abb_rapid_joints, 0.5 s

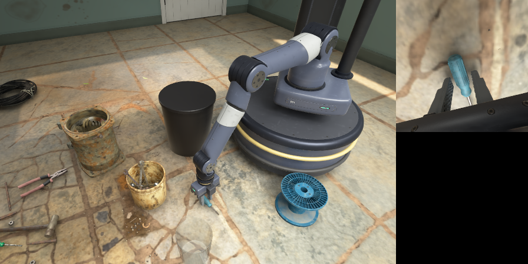R joints 34 99 47 5 34 84, 504 -283 22, 2 4 -100, -85 53 0, 33. Torso joints 14. Camera 1075 -112 889, -72 -26 -64, -34 94 0
MoveAbsJ [33.8,99.1,46.8,5.0,34.4,84.1], vmax, fine, tool0;
g_MoveTo 33.5;
Set_torso [13.5];

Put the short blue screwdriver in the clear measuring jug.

MoveAbsJ [42.0,102.5,41.7,30.3,43.9,56.4], vmax, fine, tool0;
